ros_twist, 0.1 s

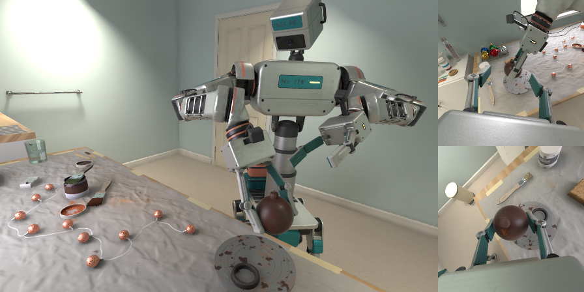R 756 -325 172, 43 34 -83, 36 -91 -19, 77. L 693 -223 274, 48 -79 -39, -87 -36 -35, 100. Camera 1146 -495 443, -95 11 -28, 11 99 3

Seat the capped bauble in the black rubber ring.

right_twist: {linear: {x: 0.019, y: -0.021, z: -0.033}, angular: {x: -0.10, y: 0.09, z: -0.10}}
right_gripper: {position: 0.068}
left_twist: {linear: {x: 0.000, y: 0.001, z: 0.000}, angular: {x: 0.00, y: 0.00, z: 0.00}}
left_gripper: {position: 0.100}
